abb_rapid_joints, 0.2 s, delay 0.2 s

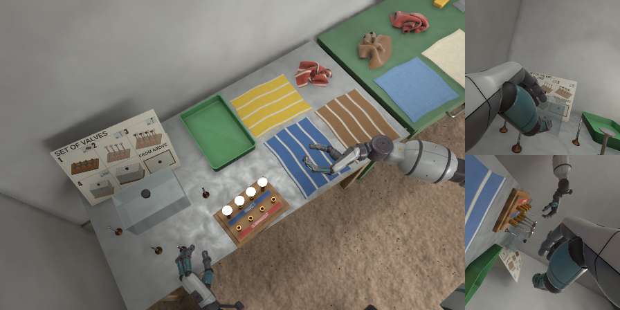R joints 91 69 -60 106 -14 31 2, 797 -222 174, 88 47 -1, -47 88 0, 41, tips 21 27 153, 30 88 155, 6 89 154. L joints 39 39 8 128 20 -40 68, 748 337 163, 77 -49 -42, -64 -52 -57, 34, tips 21 -31 154, 30 -85 155, 6 -86 155. Torso joints 292. Base. Camera 526 261 1268, 37 -20 -91, -58 -81 -6
T_ROB_R: MoveAbsJ [90.8,69.0,-59.8,106.5,-13.6,30.8,2.0], vmax, fine, tool0;
T_ROB_R: g_MoveTo 41.0;
T_ROB_R: Set_thumb [21.2,26.9,153.0];
T_ROB_R: Set_index [30.2,88.0,155.0];
T_ROB_R: Set_middle [5.6,88.7,154.2];
T_ROB_L: MoveAbsJ [39.0,38.5,7.7,128.3,20.4,-39.6,68.1], vmax, fine, tool0;
T_ROB_L: g_MoveTo 34.3;
T_ROB_L: Set_thumb [21.4,-30.6,153.5];
T_ROB_L: Set_index [30.0,-84.9,154.6];
T_ROB_L: Set_middle [6.0,-85.6,154.9];
Set_torso [292.3];
Set_base [0.0,0.0,0.0];

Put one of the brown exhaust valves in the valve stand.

T_ROB_R: g_MoveTo 41.4;
T_ROB_R: Set_thumb [21.1,27.0,153.0];
T_ROB_L: MoveAbsJ [37.7,31.2,13.9,125.2,24.8,-41.3,76.0], vmax, fine, tool0;
T_ROB_L: g_MoveTo 34.7;
T_ROB_L: Set_thumb [21.3,-31.0,153.5];
T_ROB_L: Set_index [29.9,-84.3,154.6];
T_ROB_L: Set_middle [6.1,-85.9,154.7];
